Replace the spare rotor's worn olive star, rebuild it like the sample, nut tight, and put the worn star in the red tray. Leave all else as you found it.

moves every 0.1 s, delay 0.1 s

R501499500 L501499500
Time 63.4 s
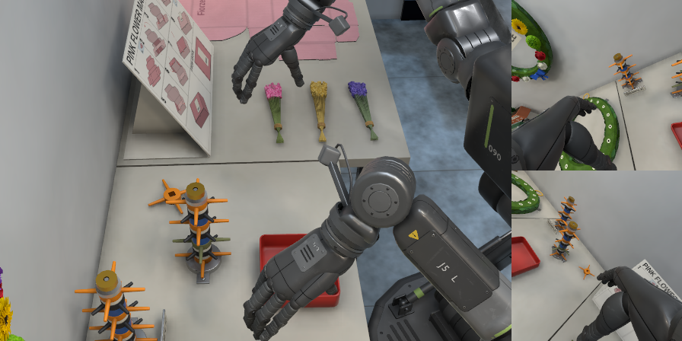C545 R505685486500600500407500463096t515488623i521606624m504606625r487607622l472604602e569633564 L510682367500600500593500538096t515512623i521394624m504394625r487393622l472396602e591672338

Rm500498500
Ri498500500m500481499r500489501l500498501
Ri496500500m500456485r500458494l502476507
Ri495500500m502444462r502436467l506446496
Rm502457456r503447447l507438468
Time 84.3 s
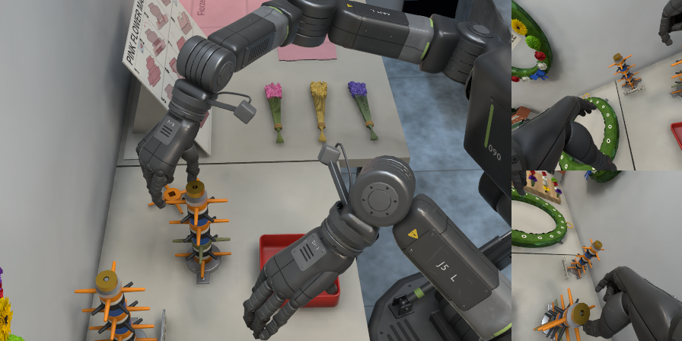C545 R463691425500600500432500427036t511509624i515577626m506543574r491540566l479539560e522658507 L510682367500600500593500537096t515512623i521394624m504394625r487393622l472396602e591672338

R508498477t501508500e502496482
R521498485t504506500e502495498
R525498499t506502500
R521499513t506498500
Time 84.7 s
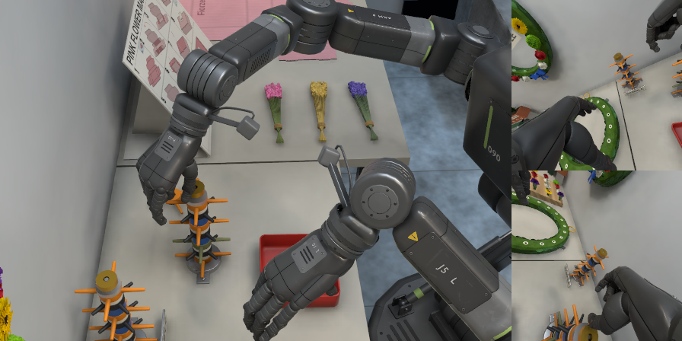C545 R467690416500600500432500427023t510522624i515577626m506543574r491540566l479539560e522656500 L510682367500600500593500538096t515512623i521394624m504394625r487393622l472396602e591672337

R512500523t505495501
R504500528t502492501
R500499525t498493501
R501497518t496496500
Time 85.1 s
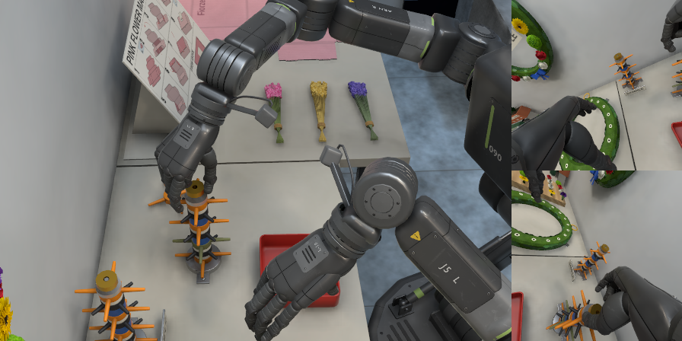C545 R472690424500600500432500427029t519516625i515577626m506543574r491540566l479539560e523656510 L510682367500600500593500538096t515512623i521394624m504394625r487393622l472396602e591672337

R504496508t497499500
R504496503t498501500
hold
hold
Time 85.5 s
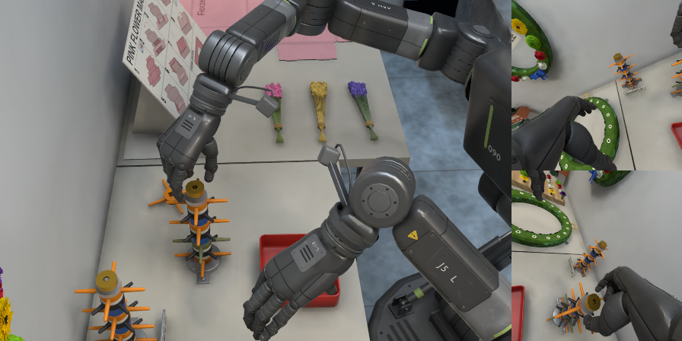C545 R472690428500600500432500427029t515516625i515577626m506543574r491540566l479539560e523656515 L510682367500600500593500538096t515512623i521394624m504394625r487393622l472396602e591672338

hold
R501500500t500503500i500496500
Rt500509500i500490500
Rt500512500i500488500
R501499500t500503499i500496499
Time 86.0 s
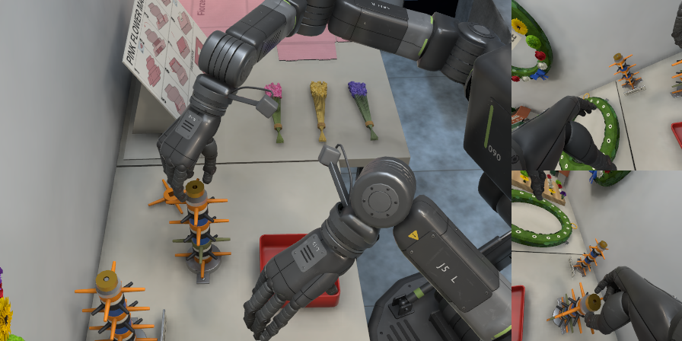C545 R472690428500600500432500427021t515521625i515571626m506543574r491540566l479539560e523656515 L510682367500600500593500538096t515512623i521394624m504394625r487393622l472396602e591672338

Rt501508498i501492498m500500498r499501499l500500498
R501499500500499500500t501511497i502489497m500500497r500500497
R501498500500493500500t501512498i502488498l501500497
R501497500500484500500m500500497r500500497l501501497
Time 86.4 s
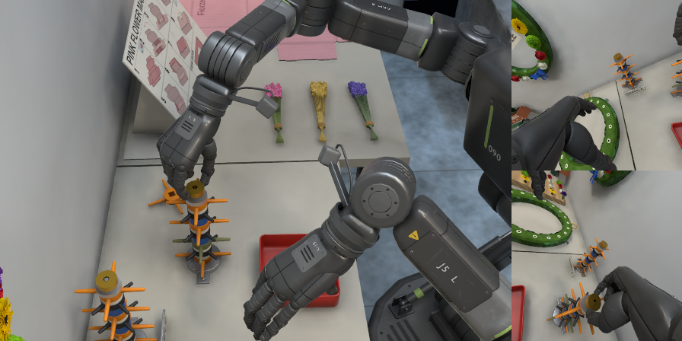C545 R472690427500600500433500426015t515525624i515566625m507543572r490540564l479539558e523656514 L510682367500600500593500538096t515512623i521394624m504394625r487393622l472396602e591672337

R501497501500469500500m500500497r500500497e497510494
R501498501500458500500i501490497m500500497l500500498e493519482
R500498500499452500500m500500497r500500497l500500498
R501500500500451500500
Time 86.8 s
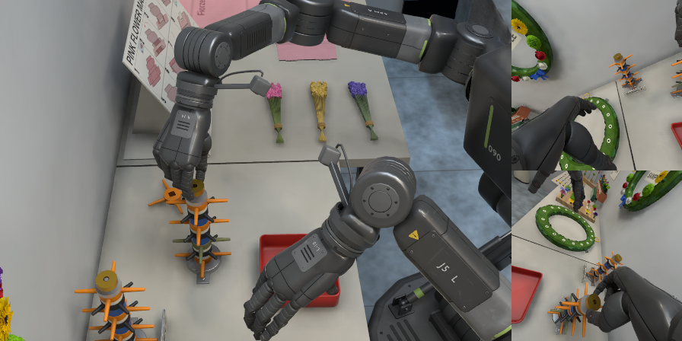C545 R472689428500600501473501404015t515525624i516566625m507543569r490540561l479539555e522661512 L510682367500600500593500538096t515512623i521394624m504394625r487393622l472396602e591672337

R501489500500467501500m500500497r500501497l500501498
R502476501
R503463508500505501500t501512497m500500497l500501498
R505458517500515500500r499501498l500501498
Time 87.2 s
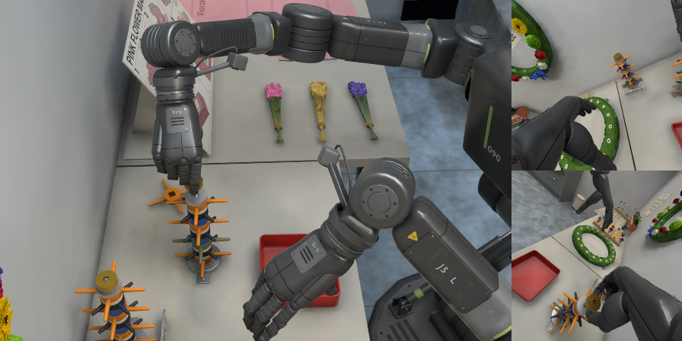C545 R472684428500600500509500400015t515525624i515566625m507543566r491541558l479540553e521662499 L510682367500600500593500538096t515512623i521394624m504394625r487393622l472396602e591672337

R507465526500519500500
R508478533500520500500m500501499r499501499l500501499e505492544
R509494535500520500500e506498549
R510504534500520500500m500501499r500502499
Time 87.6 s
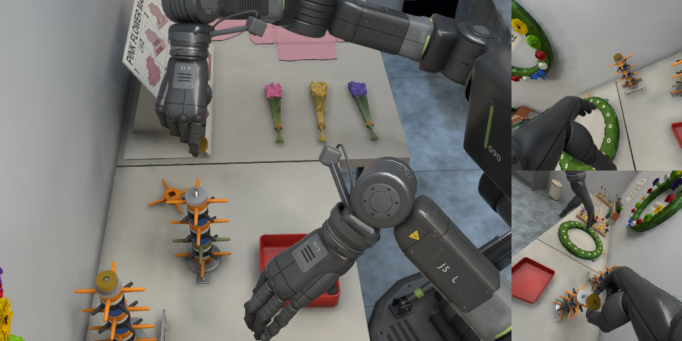C545 R475672438500600500483500401015t515526624i515567625m507544564r490542556l478542551e523656511 L510682367500600500593500538096t515512623i521394624m504394625r487393622l472396602e591672337

R510513530500519500500
R509519526500520500500
R507523521500520499500
R507526517500520499500
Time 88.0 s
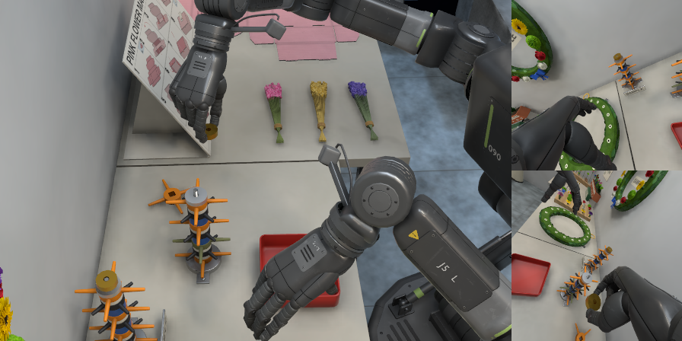C545 R478678450500600500456500410015t515526624i515567625m507545563r490543556l478542551e526659530 L510682367500600500593500538096t515512623i521394624m504394625r487393622l472396602e591672337

R506528514500520500500
R505528511500520500500
R504528507500519500500e505505512
R504530505500519500500
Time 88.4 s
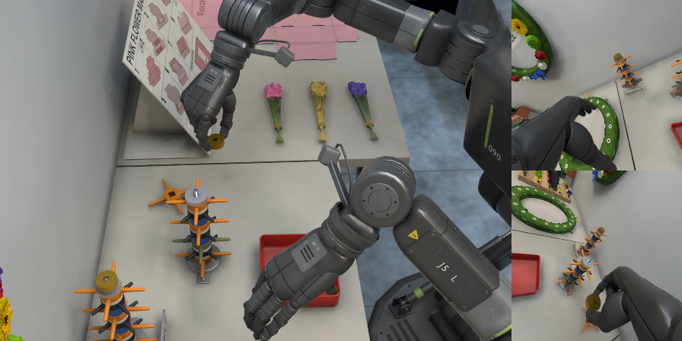C545 R480690456500600500433500426015t515526624i515567625m507545563r490543556l478542551e530663540 L510682367500600500593500538096t515512623i521394624m504394625r487393622l472396602e591672338

R503531503500520500500
R501532501500521500500
R500532498500520500500
R500532496500520500500
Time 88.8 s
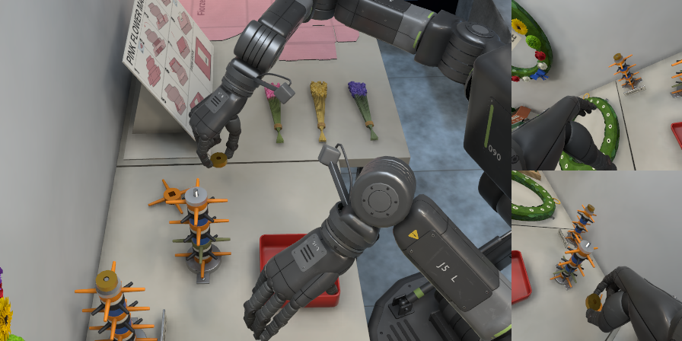C545 R480704457500600500415500448015t515526624i515567625m507545563r490543556l478542551e531666543 L510682367500600500593500538096t515512623i521394624m504394625r487393622l472396602e591672338

R499534495501520500500
R498535494500520500500e491506483
R498538493500519500500
R497540493500519500500
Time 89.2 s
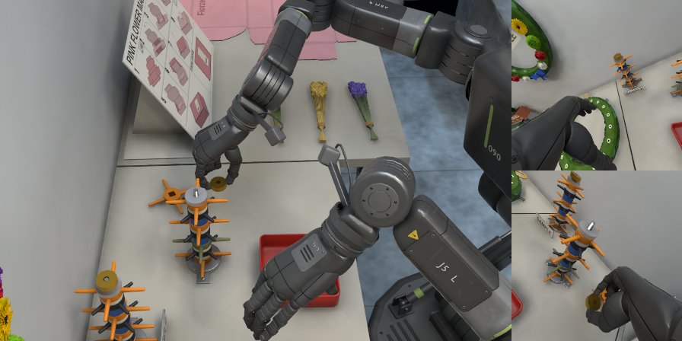C545 R479720454501600500403500476015t515526624i515567625m507545563r490543556l478542551e527670536 L510682367500600500593500538096t515512623i521394624m504394625r487393622l472396602e591672338

R498539495500517500500
R499536497500514501500
R500528499500509501500
R501517500
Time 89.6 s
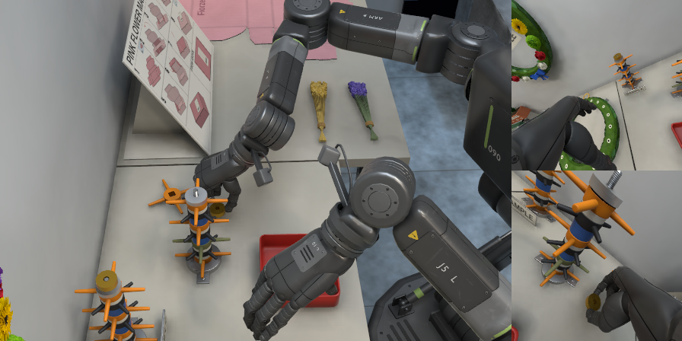C545 R478734453500600500400500495015t515526624i515567625m507545563r490543556l478542551e524675531 L510682367500600500593500538096t515512623i521394624m504394625r487393622l472396602e591672338

R501507500500501500500
hold
R501499500
hold
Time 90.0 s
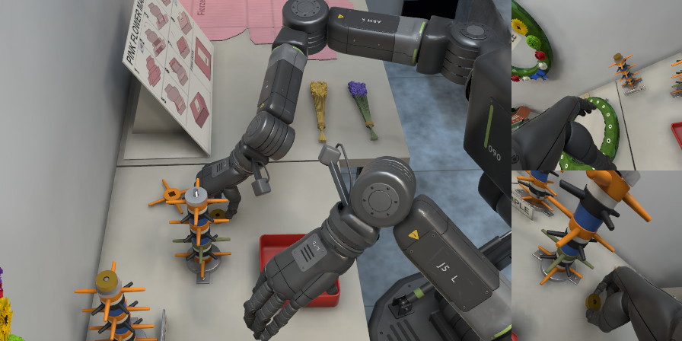C545 R478738453500600500400500497015t515526624i515567625m507545563r490543556l478542551e524678530 L510682367500600500593500538096t515512623i521394624m504394625r487393622l472396602e591672338

hold
R501498500t501506499i501494499
Rt500501500i500499500
Rt500499500i500501500
R501498500t500499500i500501500
R501497500t500498500i500502500
R501494500t500498500i500503500
R501485500499501500500t500493500i500508500m500499503r500498502l500499502
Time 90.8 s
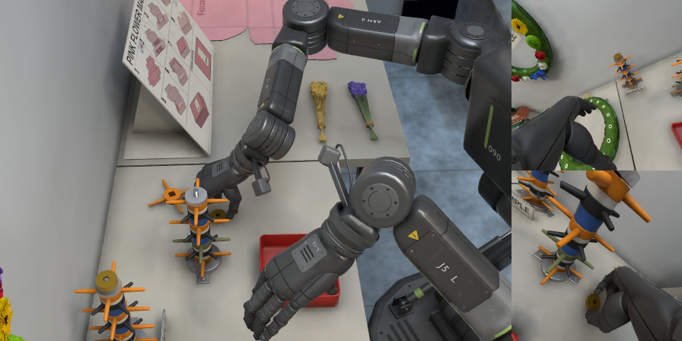C545 R478738453500600500400500497018t515523624i515569626m507545563r490543556l478542551e524678530 L510682367500600500593500538096t515512623i521394624m504394625r487393622l472396602e591672338

R501475500498502500500t500491500i500509500m500500506r500499504l501498503e501488502
R501463501496507500500t500493500m500500506r500498507l501498506e501483501
R502454503493511500500i500504500m500500506e502482503
R502452503491514501500m500500505r500499503e503484505
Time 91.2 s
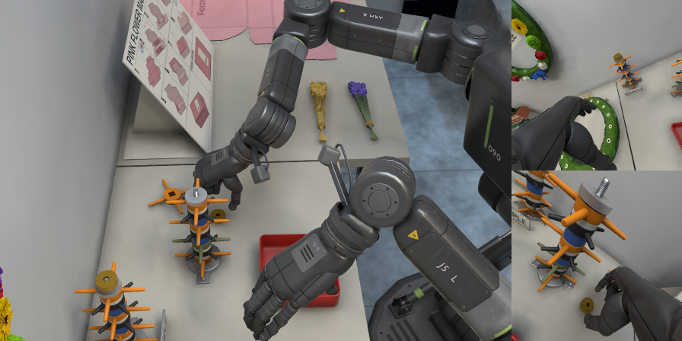C545 R478728453500600497400500501030t515516624i515578626m507544568r490542559l479540554e524673531 L510682367500600500593500538096t515512623i521394624m504394625r487393622l472396602e591672338

R502453503490515501500m500499505r500500502l500500502
R502457501490515502500r500500502l500500502
R502460500491515502500
R502462497491515503500r500500502
